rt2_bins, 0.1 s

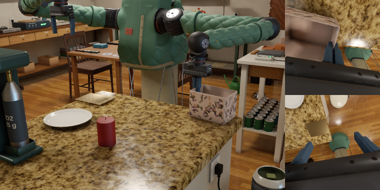R 740 6 333, 0 0 -100, 0 -100 0, 110. L 603 634 98, 0 -1 -100, -11 -99 1, 3. Camera 1833 1196 533, -78 -54 -32, -56 83 -3

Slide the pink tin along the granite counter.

0 128 128 128 128 128 128 0 130 117 130 128 128 130 255
